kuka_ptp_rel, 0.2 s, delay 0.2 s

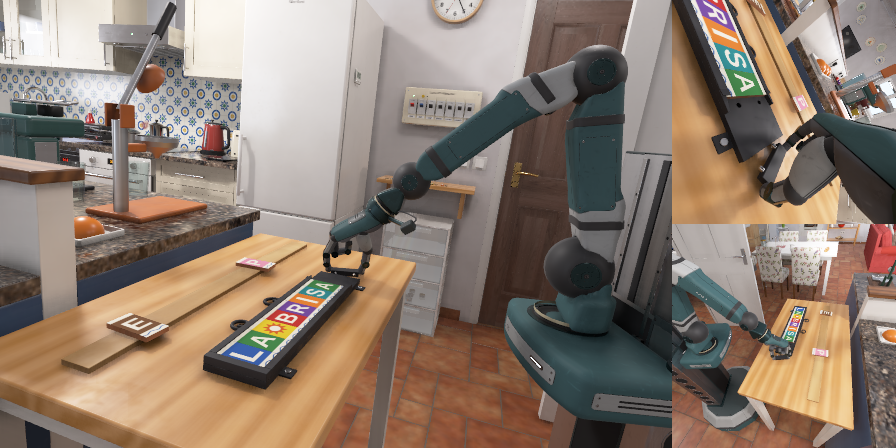R joints 15 1 132 8 -22, 491 -113 18, 1 -24 -97, 100 5 0, 37, tips 15 11 124, 15 81 125, 6 45 63. Torso joints 480. Camera 512 761 308, 1 -98 -22, -99 -3 10

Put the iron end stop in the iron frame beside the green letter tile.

PTP_REL {A1 -0.09, A2 -0.37, A3 -0.40, A4 1.17, A5 2.76}
GRIP(22.1)
